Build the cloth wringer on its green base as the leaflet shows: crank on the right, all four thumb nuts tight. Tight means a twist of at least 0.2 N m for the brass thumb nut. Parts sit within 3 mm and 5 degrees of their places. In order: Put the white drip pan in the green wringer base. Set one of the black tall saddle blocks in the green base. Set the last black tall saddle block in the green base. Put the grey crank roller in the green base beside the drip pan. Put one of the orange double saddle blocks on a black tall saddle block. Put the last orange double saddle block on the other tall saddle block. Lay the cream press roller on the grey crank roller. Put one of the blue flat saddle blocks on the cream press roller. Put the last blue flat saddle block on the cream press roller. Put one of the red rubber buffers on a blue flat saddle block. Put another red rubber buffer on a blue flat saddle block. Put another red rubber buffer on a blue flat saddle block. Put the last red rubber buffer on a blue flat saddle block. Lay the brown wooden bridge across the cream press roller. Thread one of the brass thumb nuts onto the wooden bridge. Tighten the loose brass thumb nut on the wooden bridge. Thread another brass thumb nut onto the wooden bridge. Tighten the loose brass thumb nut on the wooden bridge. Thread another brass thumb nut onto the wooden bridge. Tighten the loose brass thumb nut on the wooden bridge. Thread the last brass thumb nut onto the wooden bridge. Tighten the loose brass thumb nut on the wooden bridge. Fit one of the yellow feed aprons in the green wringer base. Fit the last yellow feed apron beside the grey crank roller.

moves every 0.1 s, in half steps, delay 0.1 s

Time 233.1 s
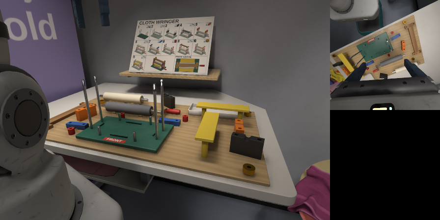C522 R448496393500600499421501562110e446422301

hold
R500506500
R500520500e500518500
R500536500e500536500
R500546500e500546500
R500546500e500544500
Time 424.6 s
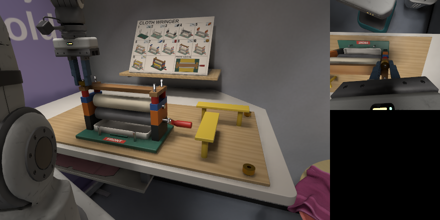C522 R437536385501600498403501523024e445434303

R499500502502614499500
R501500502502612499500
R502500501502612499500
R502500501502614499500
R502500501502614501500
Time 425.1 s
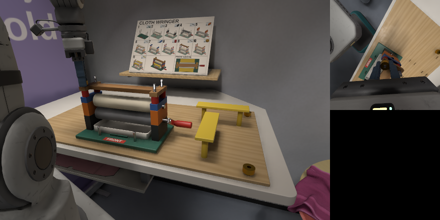C522 R437536385501600499479501598024e445434303

R500500500502612501500
R500500500500598500490
R499500502500576500500
R500498500500544500500
hold
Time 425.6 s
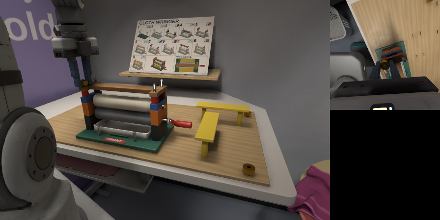C522 R437536385501600498558501581025e445434303

hold
hold
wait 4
R500498500501522498500
R500498500501542498500
R500498500500534500500
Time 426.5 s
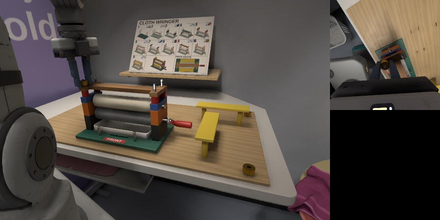C522 R437536385501600499565500576024e445434303

hold
R500498500
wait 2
R500498500502502501515
R500498500502502501510
R500498500500502500500
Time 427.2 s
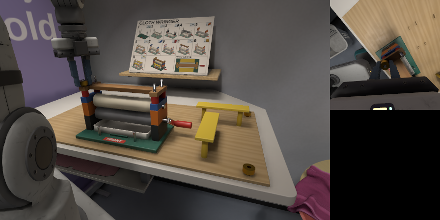C522 R437535385501600499575500566027e445434303

hold
R500492500
R501478498
R500462500
R499448502500498500500
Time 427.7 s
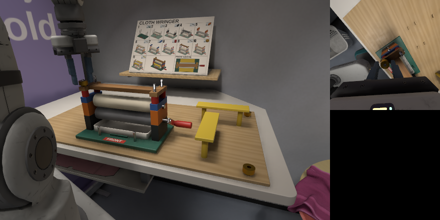C522 R437533385501600499576500565034e445434302

R496454514500490500505
R494476530500478500500
R491504551500464500500
R485522571500448500500
R480532592500432500500
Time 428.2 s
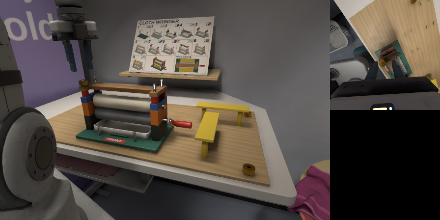C522 R436525391501600499565500576039e445435305

R477538610500418500500
R477542620499412502500
R476542622501410502500
R474542623501410502500
R474542621499408502500
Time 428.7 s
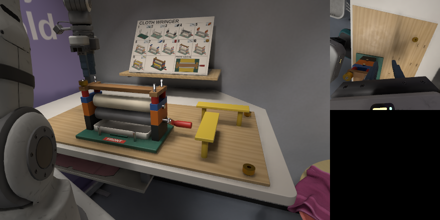C522 R430535419500600499499501600039e441442334

R477544620500410500500
R478544616502414501500
R480552598502426501500
R484570576500444500500
R489580551500462500500
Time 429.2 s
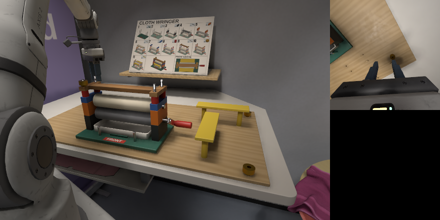C522 R424547449500600498429502570039e436461362

R493578527502480501500
R497560512502492501500
R499540502
R499522502
hold
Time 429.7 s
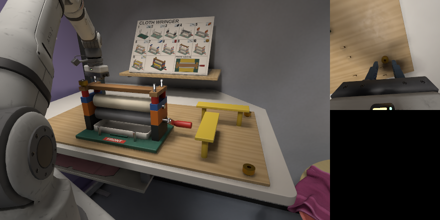C522 R422565456501600498417502556039e435471372

R500502500
hold
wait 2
R502508501
R502520501
R502532501
